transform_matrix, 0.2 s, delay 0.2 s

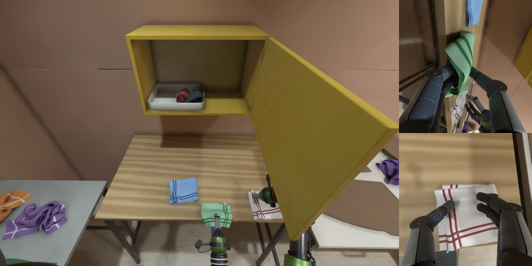R 606 -239 823, 53 -4 -85, 13 -98 13, 40, tips 0 -29 146, 12 28 147, -12 28 147. L 464 -17 827, 94 10 -33, 33 3 94, 0, tips 0 10 147, 12 -7 148, -12 -7 148. Base. Head 7 39. Camera 118 10 1575, 77 10 -63, 13 -99 0
right matrix: 0.841 0.126 0.526 0.606 0.174 -0.984 -0.043 -0.239 0.512 0.127 -0.850 0.823; gripper: 0.040; thumb: 0.000 -0.029 0.146; index: 0.012 0.028 0.147; middle: -0.012 0.028 0.147
left matrix: -0.102 0.333 0.937 0.464 0.995 0.028 0.098 -0.017 0.006 0.943 -0.334 0.827; gripper: 0.000; thumb: 0.000 0.010 0.147; index: 0.012 -0.007 0.148; middle: -0.012 -0.007 0.148
base: 0.000 0.000 0.000
head: 0.128 0.680

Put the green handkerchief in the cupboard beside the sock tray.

right matrix: 0.841 0.130 0.525 0.607 0.177 -0.983 -0.041 -0.243 0.511 0.128 -0.850 0.823
left matrix: -0.102 0.363 0.926 0.476 0.995 0.032 0.098 -0.014 0.006 0.931 -0.364 0.847; thumb: 0.000 -0.006 0.140; index: 0.012 0.005 0.142; middle: -0.012 0.006 0.142
